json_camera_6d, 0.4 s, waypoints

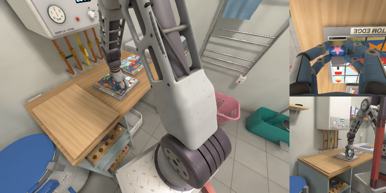R -165 -51 703, 1 66 75, -86 -38 34, 29, tips 18 -21 146, 18 23 146, -18 23 147, -18 -24 146. Base. Camera 1345, 0 -66 -75
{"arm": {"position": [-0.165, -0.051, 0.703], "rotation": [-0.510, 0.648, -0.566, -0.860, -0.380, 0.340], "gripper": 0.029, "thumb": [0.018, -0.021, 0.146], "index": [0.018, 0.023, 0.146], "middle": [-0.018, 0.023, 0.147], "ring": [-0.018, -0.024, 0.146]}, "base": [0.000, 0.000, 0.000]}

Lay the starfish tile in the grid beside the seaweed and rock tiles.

{"arm": {"position": [-0.166, -0.042, 0.714], "rotation": [-0.518, 0.644, -0.563, -0.855, -0.386, 0.346], "gripper": 0.014, "thumb": [0.018, -0.012, 0.142], "index": [0.018, 0.008, 0.141], "middle": [-0.018, 0.007, 0.141], "ring": [-0.018, -0.007, 0.141]}, "base": [0.000, 0.000, 0.000]}
